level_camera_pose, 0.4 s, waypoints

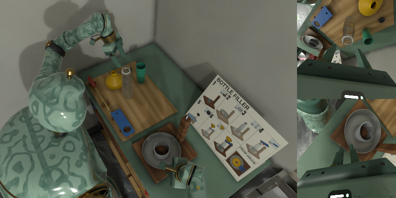R 114 929 308, -26 89 38, 11 -36 93, 20. L -117 750 790, 34 94 -10, 26 1 96, 62. Base. Camera 1845, 2 80 59, 100 -2 0
R528732327474589538511464593020 L471687447534594490526501596062 B500500500

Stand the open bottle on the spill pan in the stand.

L476700447534593490527501596046
